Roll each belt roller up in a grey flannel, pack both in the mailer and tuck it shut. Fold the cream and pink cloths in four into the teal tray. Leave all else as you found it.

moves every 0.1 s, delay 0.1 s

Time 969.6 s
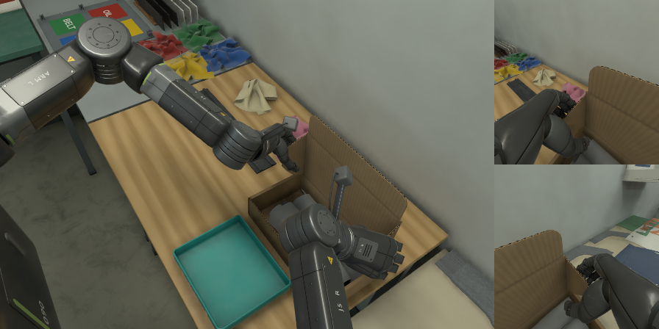C549 R561665344525581553590500457045t515518624i521580626m504576625r488577621l472579609e523632251 L528665398558581500499500400046t515483625i521419625m504425625r488423621l472421609e434601407

R495499507i500492499 L504499492i501509499
R495499507i500492499 L504499492i501510499
R495499507i500491499 L504499492i501510499
R495499508 L505499492i501511500
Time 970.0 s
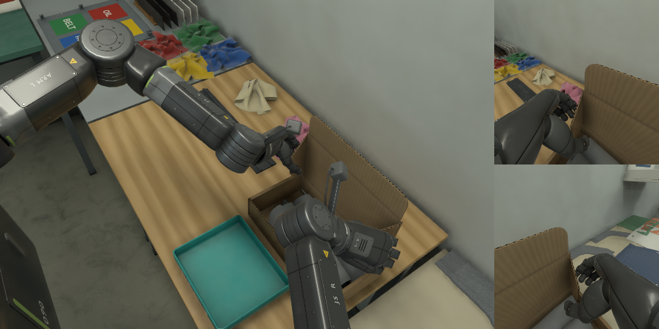C549 R559665346525581553590500457045t515518624i521578626m504577625r488577621l472579609e523632254 L529665396558581500499501400045t515483625i521420625m504424626r488423622l472421609e436601405

R496499508 L505499492
R498499507 L506499494
R499499506 L506499495i500505499
R499499506 L505499496i500503499
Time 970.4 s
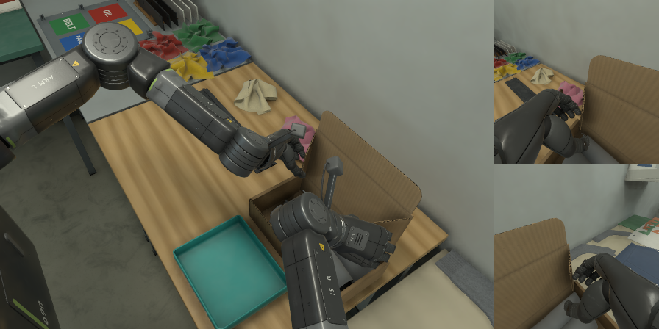C549 R558665349524581553591501457042t515518624i521573625m504577625r488577621l472579609e522633256 L531665393558581500499500400041t515483625i521428626m504424626r488423622l472421609e438602403

R499499504i501499500 L503499497i500502499
R499499502 Li500500499
Ri501500500 Li500499500
Ri500501500 Li500498501
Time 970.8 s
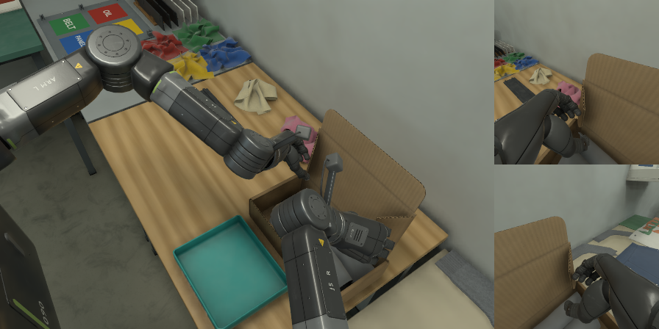C549 R558665351524581553591501458042t515518624i521573625m504577625r488577621l472579609e522633258 L533665392558581499498500400041t515483625i521428624m504424626r488423622l472421609e439602403

Li500498501
Ri500501500 Li500498501
Li500498500
Li500498500
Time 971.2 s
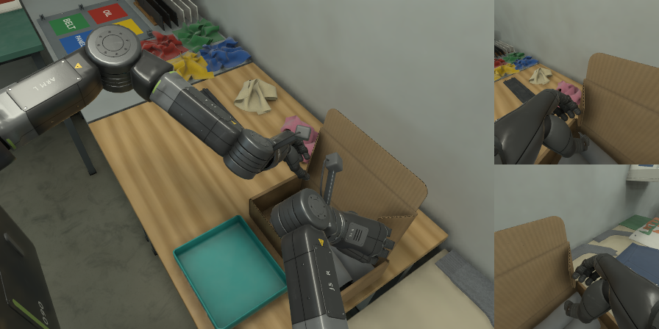C549 R558665351524581553591501458043t515518624i521575625m504577625r488577621l472579609e522633258 L533665392559581499498500400043t515483625i521426626m504424626r488423622l472421609e439602403

Ri500500499
Li500498500
hold
hold
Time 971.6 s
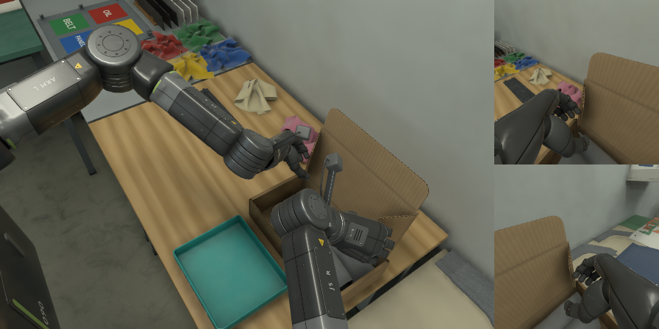C549 R558665351524581553591501458044t515518624i521576625m504577625r488577621l472579609e522633258 L533665392558581499498500400044t515483625i521424625m504424626r488423622l472421609e439602403

hold
hold
Ri499499501
hold
Li501501500
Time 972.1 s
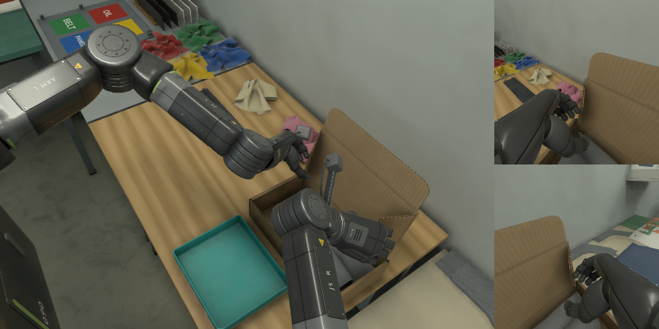C549 R558665351524581553591501458044t515518624i521577625m504577625r488577621l472579609e522633258 L533665392558581499498500400044t515483625i521423625m504424626r488423622l472421609e439602403

Ri500499500
hold
Ri501499500
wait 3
Li500502500
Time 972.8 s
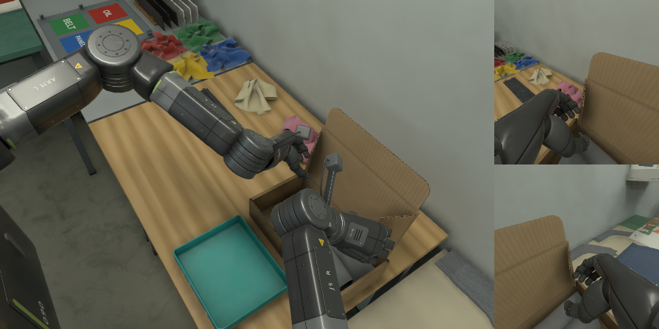C549 R558665351524581553591501458044t515518624i521577626m504577625r488577621l472579609e522633258 L533665392558581499499500400044t515483625i521423625m504424626r488423622l472421609e439602403

Ri501498500
hold
hold
Li500503499
hold
